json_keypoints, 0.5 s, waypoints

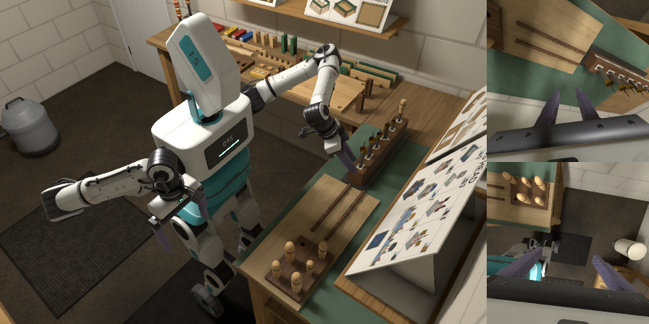R 290 -325 346, 0 0 -100, 1 -100 0, 128. L 481 254 236, 42 29 -86, -54 84 1, 41. Base. Camera 855 -605 1182, -52 48 -71, 75 65 -10
{"right": {"points": [289.7, -324.3, 465.9, 289.2, -250.6, 345.7, 290.3, -398.6, 346.1]}, "left": {"points": [430.4, 219.3, 339.4, 464.4, 279.2, 236.5, 497.4, 228.1, 235.7]}, "base": [0.0, 0.0, 0.000]}

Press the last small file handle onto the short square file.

{"right": {"points": [289.8, -324.7, 466.0, 289.2, -250.8, 345.9, 290.4, -398.8, 346.0]}, "left": {"points": [438.1, 41.7, 278.9, 489.4, 85.6, 175.1, 503.4, 26.4, 174.9]}, "base": [-0.1, 0.0, 0.000]}
